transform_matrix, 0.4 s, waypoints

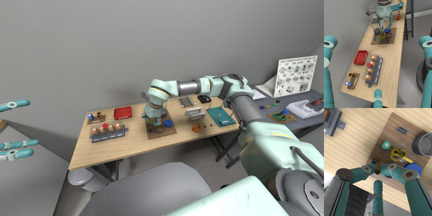R 490 -89 123, 30 13 -94, -8 -98 -16, 19, tips 0 -12 147, 8 7 146, -25 15 146. L 378 277 323, 34 -85 -42, -91 -41 9, 142, tips 0 82 147, 71 -41 147, -71 -41 147. Base. Camera 103 -24 581, 68 -23 -70, -31 -95 0
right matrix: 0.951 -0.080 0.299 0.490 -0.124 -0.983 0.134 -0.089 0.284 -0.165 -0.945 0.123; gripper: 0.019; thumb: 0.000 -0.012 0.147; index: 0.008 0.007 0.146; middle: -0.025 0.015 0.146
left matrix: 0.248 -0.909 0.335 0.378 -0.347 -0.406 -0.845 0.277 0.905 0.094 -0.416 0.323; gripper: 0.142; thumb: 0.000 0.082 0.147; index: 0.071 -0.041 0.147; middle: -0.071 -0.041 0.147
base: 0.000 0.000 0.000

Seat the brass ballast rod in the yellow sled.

right matrix: 0.853 -0.453 0.260 0.537 -0.473 -0.881 0.016 -0.119 0.222 -0.137 -0.965 0.187; gripper: 0.005; thumb: 0.000 -0.008 0.145; index: 0.003 0.000 0.141; middle: -0.026 0.015 0.147
left matrix: 0.248 -0.909 0.335 0.378 -0.347 -0.406 -0.845 0.278 0.904 0.093 -0.416 0.323
